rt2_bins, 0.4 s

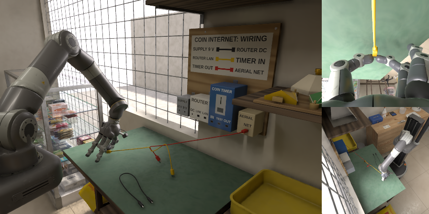R 558 191 818, -17 23 -96, -98 -14 14, 4, tips 0 -16 157, 30 95 177, 0 11 160, -30 103 174. Camera -170 -693 1384, 79 55 -27, 58 -82 0

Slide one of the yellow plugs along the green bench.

0 129 136 128 128 128 128 255 128 128 128 128 128 128 128 128 128 128 128 128
